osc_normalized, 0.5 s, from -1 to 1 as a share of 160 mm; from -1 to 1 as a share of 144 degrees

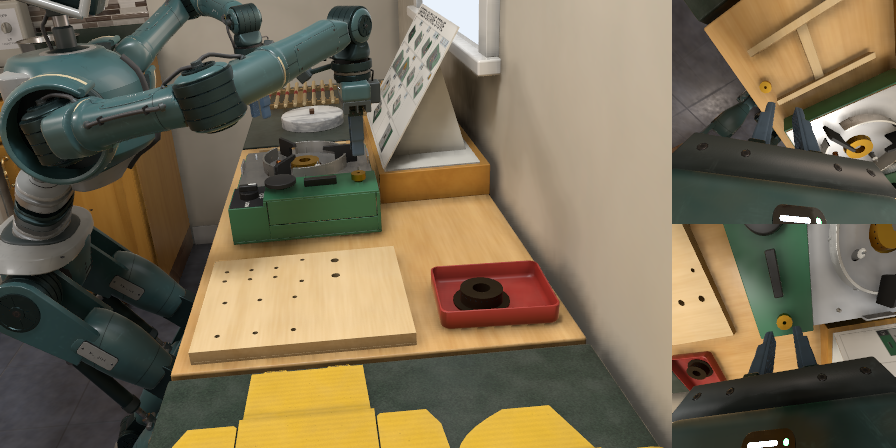R 538 -186 153, -1 -1 -100, 3 100 -1, 25. L 366 194 139, 4 2 -100, 71 -71 2, 25. Base. Camera 407 -1280 506, 7 91 -41, 99 -11 -8

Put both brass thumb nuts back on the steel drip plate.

[0.000, 0.000, 0.000, 0.000, 0.000, 0.000, 0.54, -0.176, 0.124, -0.384, -0.007, 0.014, 0.122, 0.54, 0.000, 0.000, 0.000]
